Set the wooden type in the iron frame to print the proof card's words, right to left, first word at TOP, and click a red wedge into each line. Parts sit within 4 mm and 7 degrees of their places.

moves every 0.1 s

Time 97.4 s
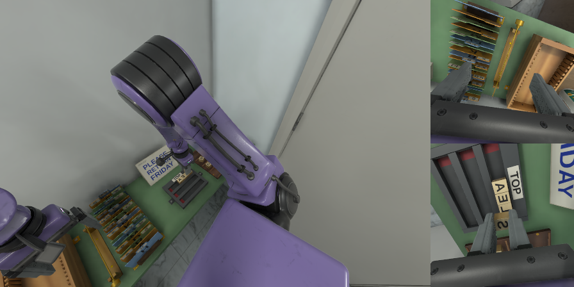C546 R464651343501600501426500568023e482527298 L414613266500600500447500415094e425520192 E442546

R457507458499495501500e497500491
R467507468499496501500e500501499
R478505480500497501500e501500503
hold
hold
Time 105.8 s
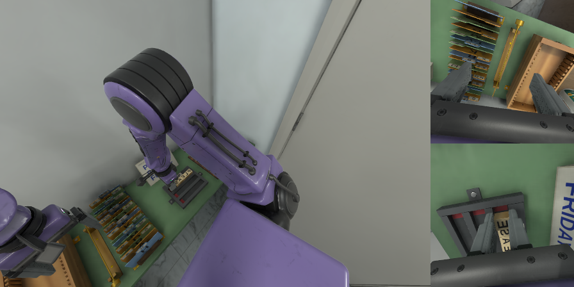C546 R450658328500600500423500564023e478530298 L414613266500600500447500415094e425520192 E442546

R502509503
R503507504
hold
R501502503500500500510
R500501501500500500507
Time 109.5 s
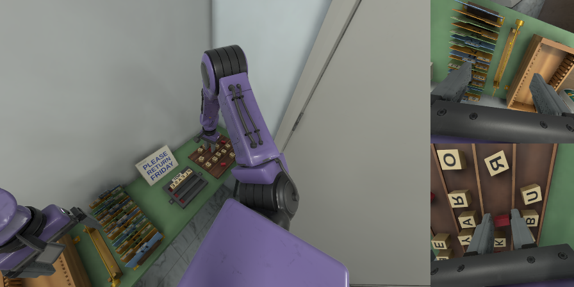C546 R494659385500600500414500551030e505536336 L414613266500600500447500415094e425520192 E442546

R500508499
R500505499
hold
R500501500
hold
R500500500500500500483
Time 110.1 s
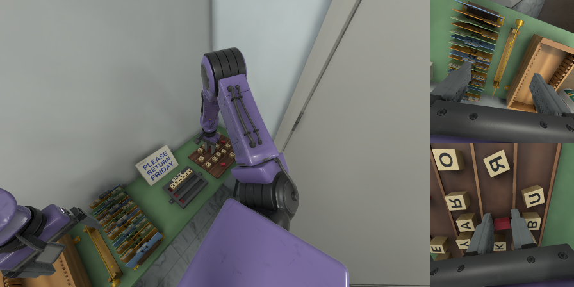C546 R494660385500600500414500551030e505537337 L414613266500600500447500415094e425520192 E442546

hold
hold
hold
R500497500
R500492500
R500485500
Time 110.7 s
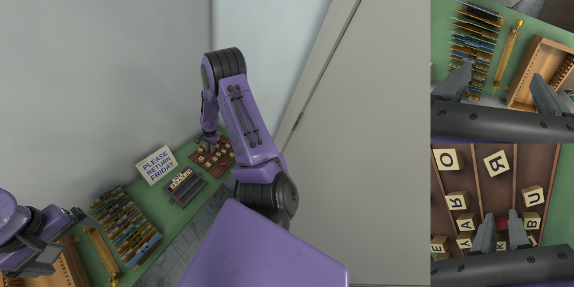C546 R494660385500600500414500551023e505537337 L414613266500600500447500415094e425520192 E442546

R500479500
R499477497
R495479493
R488484484500501500500
R479490472500502500500
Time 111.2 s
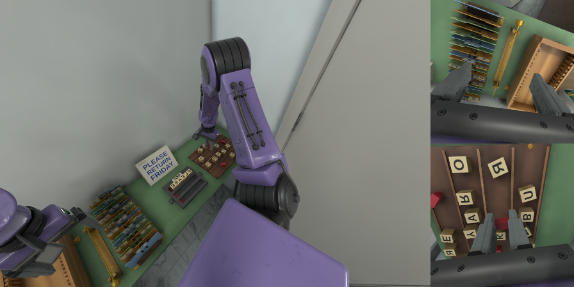C546 R492652383500600500414500552023e505531332 L414613266500600500447500415094e425520192 E442546

R470495461500503500500
R465498454499504500500
R462499450499504500500
R461500449499504500500
R461500448500503500500
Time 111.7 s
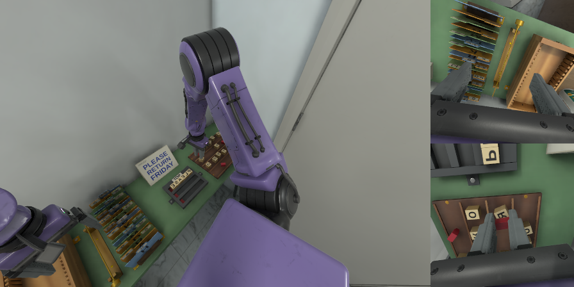C546 R479650366500600500417500556023e496527321 L414613266500600500447500415094e425520192 E442546

R461500448500503500500
R461500448500503500500
R461500448499504500500
R461500448499504500500
R461500448499504500500
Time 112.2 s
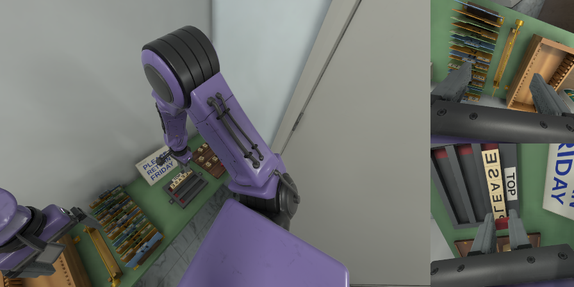C546 R463650345501600500420500560023e487525306 L414613266500600500447500415094e425520192 E442546

R462502449500503500500
R463505451500503500500e485505471
R468508458499503501500e489505482
R476508468499503501500e493505491
R485506480e495503496
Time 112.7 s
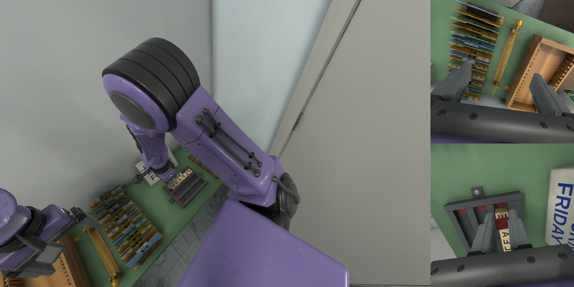C546 R449652327501600500423500563023e481527295 L414613266500600500447500415094e425520193 E442546

hold
hold
hold
hold
hold
R500505500
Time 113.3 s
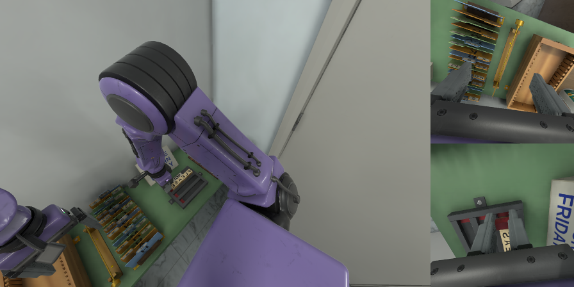C546 R447653324500600500423500564023e480527294 L414613266500600500447500415094e425520192 E442546

R501510501
R502512502
R502511503
R502508503
R502506503
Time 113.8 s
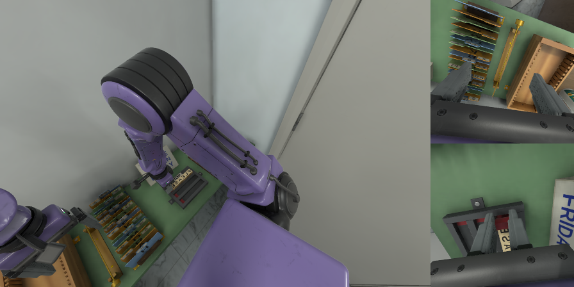C546 R447657325500600500423500564023e479529297 L414613266500600500447500415094e425520192 E442546

R502506502
R501507501
R500508500
R500508499
R499510499
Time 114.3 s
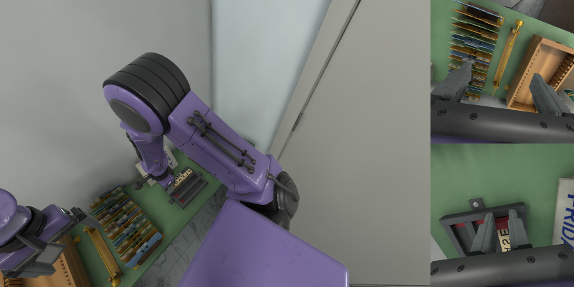C546 R447660326500600500423500564023e477531298 L414613266500600500447500415094e425520193 E442546

R499511500
R499511500
R499513500
R499514500
hold
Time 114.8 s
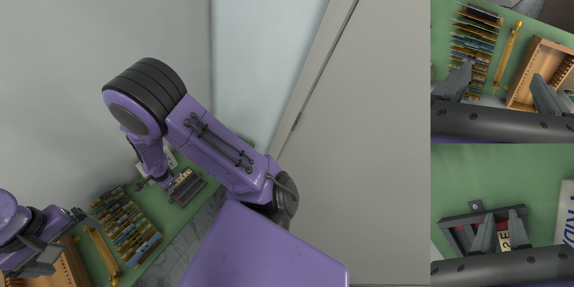C546 R447661326500600501423500564023e475533299 L414613267500600500447500415094e424520193 E442546

hold
hold
R499506500
R499500500
R499499500
hold
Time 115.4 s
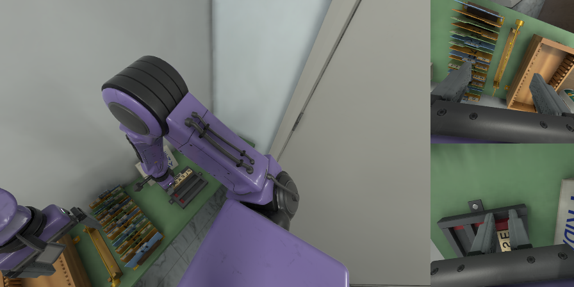C546 R448661325500600500423500564023e476532298 L414613266500600500447500415094e425520192 E442546

hold
hold
hold
R499499500500500500510
R499499500500500500507
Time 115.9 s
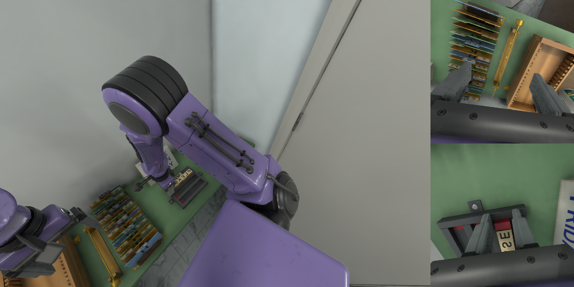C546 R447661325500600500423500564033e476532298 L414613266500600500447500415094e425520192 E442546

R500499500
R500495500
R501491501
R505485504
R511482508
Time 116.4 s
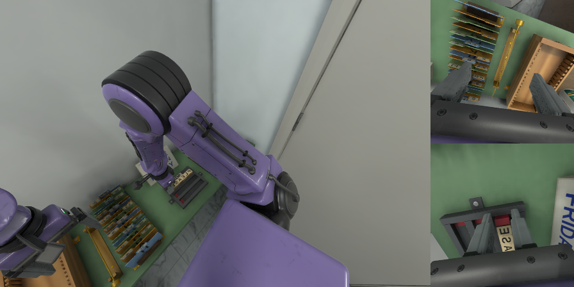C546 R448658326500600500423500564030e478530297 L414613266500600500447500415094e425520192 E442546

R522481518500499500500
R532484527
R542489535
R548494539500499500500
R550498542
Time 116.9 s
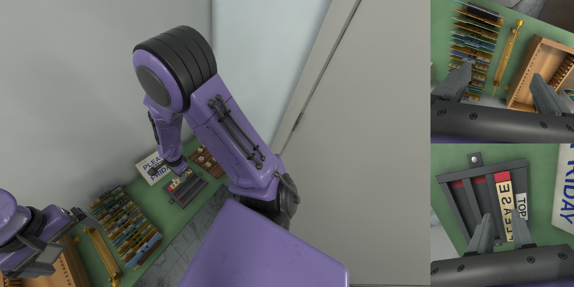C546 R462653338500600500423500563030e487525304 L414613266500600500447500415094e425520192 E442546

R551500542
R551500542500499499500
R551500542
R552500543500498499500
R551501542
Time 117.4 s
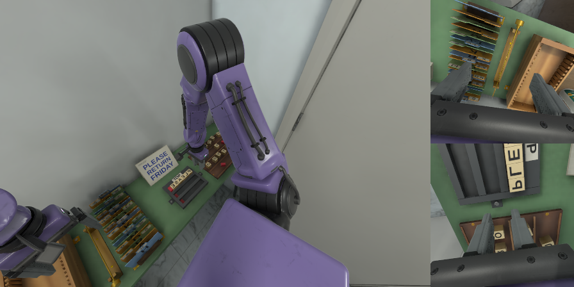C546 R483652355500600500421500562030e498523317 L414613266500600500447500415094e425520192 E442546

R550502541
R546504538
R536505530501499500500
R526505521
R514503512
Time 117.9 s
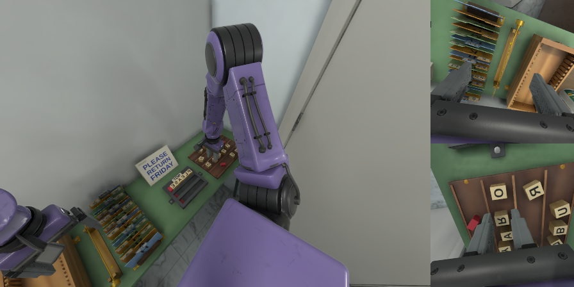C546 R498654367500600500421500561030e508526327 L414613266500600500447500415094e425520192 E442546

R507502505
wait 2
R500500500
hold
R500503500
R500508500
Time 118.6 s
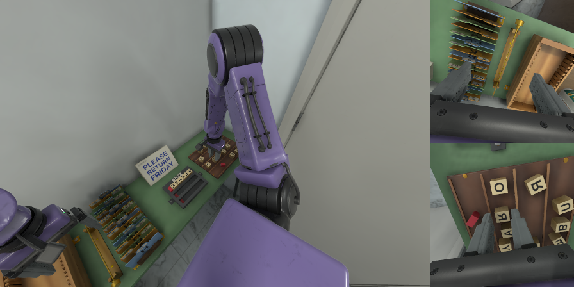C546 R499655368500600500421500561030e509526328 L414613266500600500447500415094e425520192 E442546

R500512500500501500500
R499514501
R500513501
R500510500500500500500
R500506500
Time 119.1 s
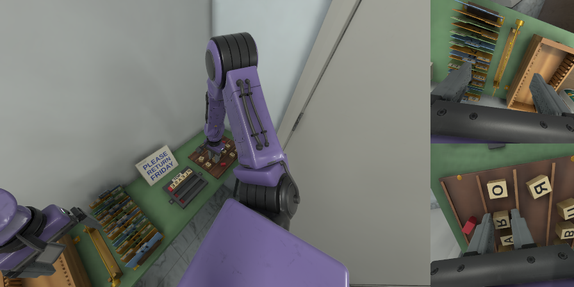C546 R499660368500600500421500561030e508529331 L414613266500600500447500415094e425520192 E442546

R500503499
hold
R500501500
R500501500500500500483
hold
hold
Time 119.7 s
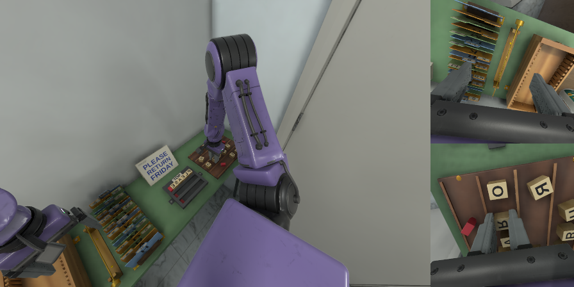C546 R499660369500600500421500561023e508530332 L414613266500600500447500415094e425520192 E442546

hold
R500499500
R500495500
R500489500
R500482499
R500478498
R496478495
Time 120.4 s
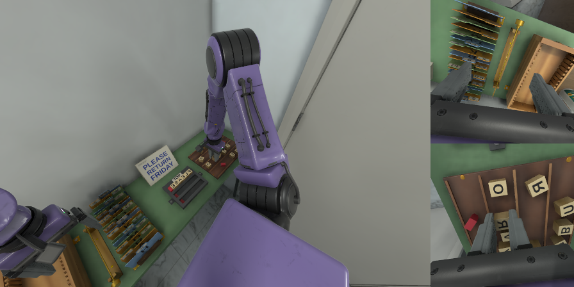C546 R499656368500600500421500561023e509527329 L414613266500600500447500415094e425520192 E442546

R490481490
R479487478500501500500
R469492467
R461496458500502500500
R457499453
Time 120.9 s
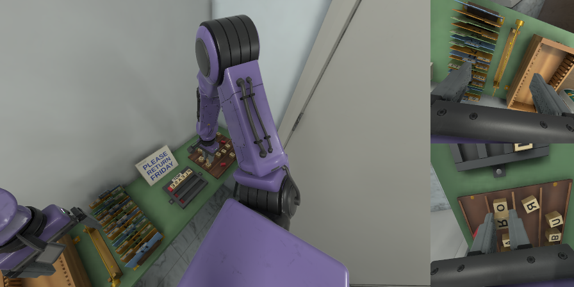C546 R492651361500600501422500562023e504522320 L414613266500600500447500415094e425520192 E442546

R457503452499502500500
R459507455
R467508464
R477507474
R487505485
